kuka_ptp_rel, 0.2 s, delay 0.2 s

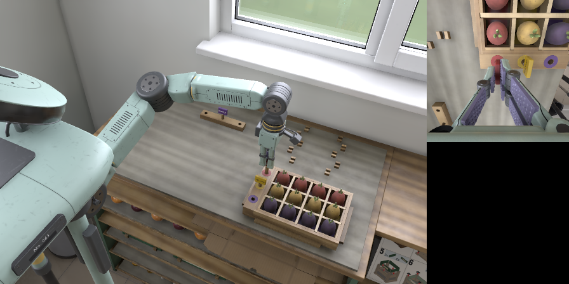R joints 3 111 85 81 69 98 4, 616 -402 106, 0 0 -100, -100 0 0, 7. Torso joints 561. Base. Camera -210 -618 1014, 64 31 -70, 44 -90 0

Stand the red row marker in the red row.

PTP_REL {A1 -0.06, A2 -0.40, A3 0.33, A4 0.36, A5 0.30, A6 -0.46, A7 -0.12}
GRIP(0.1)
